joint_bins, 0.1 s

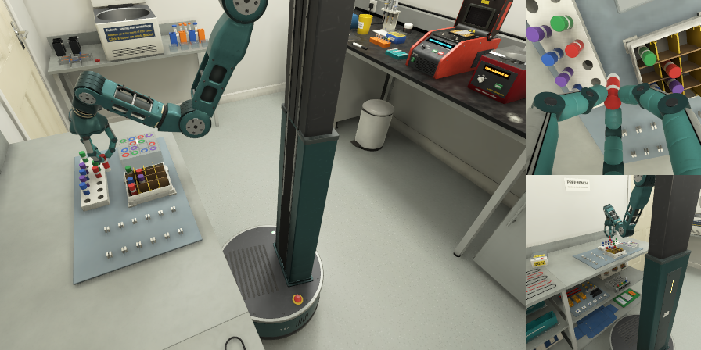R joints 0 21 104 -24 -91 -149, 526 -48 142, 0 0 -100, -77 64 0, 13, tips 0 -16 152, 13 7 152, -13 7 153. Torso joints 775. Base. Camera 238 793 705, -19 -73 -65, -97 25 0

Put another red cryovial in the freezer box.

125 115 148 126 121 128 1 128 129 127 127 126 127 129 127 127 128 128 128 128
